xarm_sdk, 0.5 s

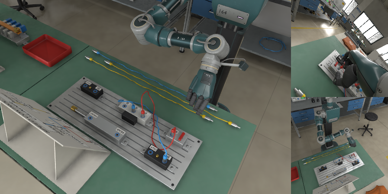R 539 98 131, 23 -4 -97, 94 25 21, 15, tips 18 26 107, 17 68 107, 7 43 74, -10 40 66, -21 39 60. Base. Camera 1082 217 782, -56 -35 -75, -56 83 3
arm.set_servo_cartesian([538.6, 97.9, 131.3, 167.9, 5.5, 103.8])
arm.set_gripper_position(130)
arm.move_thumb(17.7, 25.9, 106.6)
arm.move_index(17.4, 67.7, 107.4)
arm.move_middle(6.6, 43.4, 74.3)
arm.move_ring(-9.9, 40.0, 66.4)
arm.move_little(-21.1, 38.7, 59.8)
base.move(0.0, 0.0, 0.0)

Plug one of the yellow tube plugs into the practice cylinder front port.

arm.set_servo_cartesian([465.1, 97.2, 86.4, 176.1, -21.7, 93.7])
arm.set_gripper_position(131)
arm.move_thumb(17.7, 25.8, 105.9)
arm.move_index(17.3, 68.3, 107.4)
arm.move_middle(6.6, 43.7, 73.5)
arm.move_ring(-10.0, 40.0, 66.3)
arm.move_little(-20.8, 38.7, 59.8)
base.move(0.0, -0.1, 0.0)
